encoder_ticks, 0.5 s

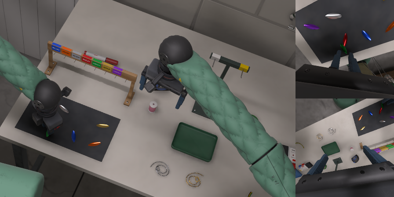R joints 124 48 -96 116 -62 97 -111, 619 -172 308, 0 0 -100, 0 100 0, 110. L joints 130 40 -128 142 -78 61 63, 468 126 43, 0 0 -100, -44 -90 0, 24. Torso joints 459. Camera -136 -308 1444, 53 12 -84, 45 -88 16
3454,2590,957,3362,1346,3156,780,110,3530,2504,590,3668,1157,2743,2769,24,459

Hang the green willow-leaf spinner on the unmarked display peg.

3454,2591,957,3363,1345,3156,780,110,3474,2514,617,3670,1115,2768,3252,24,459
